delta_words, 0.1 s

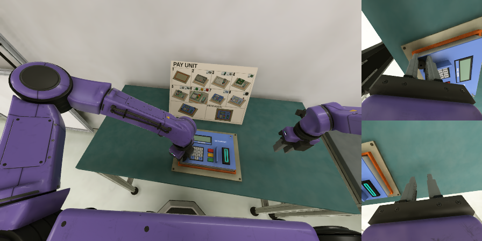R 415 518 236, 0 100 0, 99 0 -15, 30. L 4 568 224, 0 100 0, 62 0 78, 22. Base. Camera 633, 0 81 59, 100 0 0

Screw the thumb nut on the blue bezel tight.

R right 0 L left 2 near 4 ccw 24 open 15 B500500500
